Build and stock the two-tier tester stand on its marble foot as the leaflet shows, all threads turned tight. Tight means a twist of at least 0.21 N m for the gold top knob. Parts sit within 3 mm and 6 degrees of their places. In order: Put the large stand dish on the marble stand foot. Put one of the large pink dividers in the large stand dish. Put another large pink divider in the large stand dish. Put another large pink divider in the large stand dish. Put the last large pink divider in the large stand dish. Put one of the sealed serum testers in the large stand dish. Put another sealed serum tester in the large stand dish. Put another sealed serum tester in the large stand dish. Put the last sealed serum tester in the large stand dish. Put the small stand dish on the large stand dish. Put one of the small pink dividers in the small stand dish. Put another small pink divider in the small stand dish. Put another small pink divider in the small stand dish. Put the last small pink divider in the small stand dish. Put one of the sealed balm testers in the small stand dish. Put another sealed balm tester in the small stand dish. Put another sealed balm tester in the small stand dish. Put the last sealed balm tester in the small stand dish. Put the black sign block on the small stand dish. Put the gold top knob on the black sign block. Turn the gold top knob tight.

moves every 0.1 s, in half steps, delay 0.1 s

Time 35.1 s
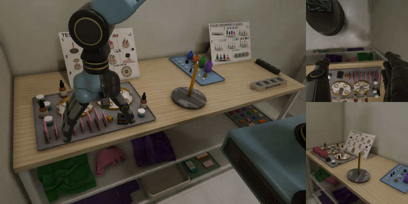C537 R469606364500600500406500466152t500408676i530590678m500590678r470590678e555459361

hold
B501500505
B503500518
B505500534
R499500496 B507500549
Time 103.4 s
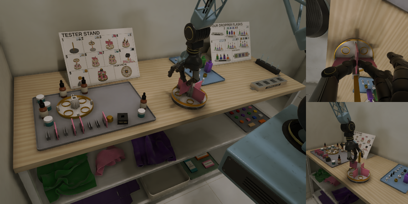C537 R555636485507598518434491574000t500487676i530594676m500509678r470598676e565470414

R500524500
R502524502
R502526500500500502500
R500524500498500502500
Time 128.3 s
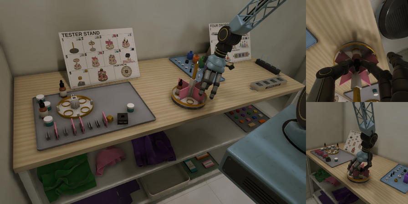C537 R582644493480598497494495400020t500477675i530594676m500520678r470595676e633482439

Rt500494500i500515492m500506500r500514492
Rt500494501i500517491r500520489
Rt500498500i500516490r500518490
Ri500515489r500513491
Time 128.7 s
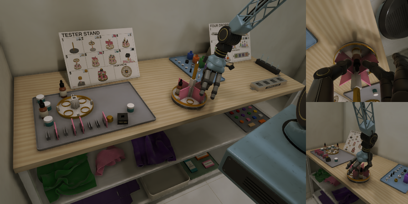C537 R582644493480598497494495400030t500472675i530608669m500526678r470610668e633482439

Ri500513490r500510492
Ri500509494r500508493
Rt500500501i500505496
Ri500502498
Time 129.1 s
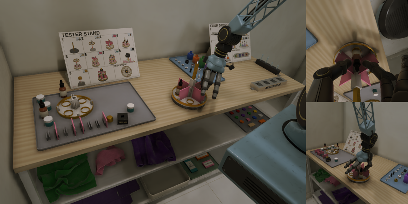C537 R582644493480598497494495400031t500472675i530623658m500526678r470622659e633482439

R500490500r500502499
R500474500
R501456492
R503442477i500501500
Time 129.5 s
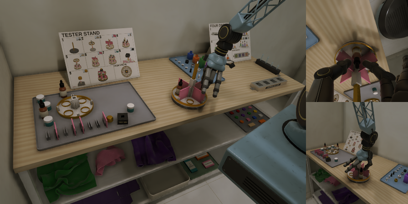C537 R582640493480598497494496400031t500472676i530624657m500526678r470625656e634481438

R506430453
R512420424
R503418403e517426403
R485422395e509432402
